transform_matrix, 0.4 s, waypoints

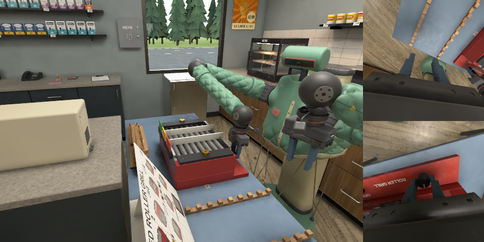R 547 165 69, 7 -1 -100, 2 100 -1, 31. L 582 536 282, 0 0 -100, 24 -97 0, 42. Base. Camera 1038 898 613, -26 -88 -40, -96 28 0
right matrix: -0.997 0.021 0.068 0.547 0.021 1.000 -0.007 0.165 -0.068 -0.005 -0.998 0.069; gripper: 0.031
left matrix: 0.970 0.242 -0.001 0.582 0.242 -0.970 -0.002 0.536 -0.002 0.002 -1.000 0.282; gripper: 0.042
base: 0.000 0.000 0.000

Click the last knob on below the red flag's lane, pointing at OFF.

right matrix: -0.997 0.029 0.070 0.553 0.028 1.000 -0.006 0.165 -0.070 -0.004 -0.998 0.050; gripper: 0.000
left matrix: 0.970 0.242 -0.002 0.583 0.242 -0.970 -0.003 0.536 -0.003 0.002 -1.000 0.281
